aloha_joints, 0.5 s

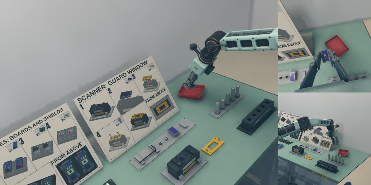R joints 56 63 66 76 119 -46 2, 723 -219 132, 51 3 -86, 14 -99 4, 29. Torso joints 363. Camera 27 461 793, 71 -41 -57, -59 -79 -16
[0.984, 1.098, 1.148, 1.320, 2.084, -0.800, 0.040, 0.21, 0.363]

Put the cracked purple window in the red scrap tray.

[0.816, 1.133, 0.818, 1.242, 1.836, -0.488, 0.679, 0.01, 0.363]
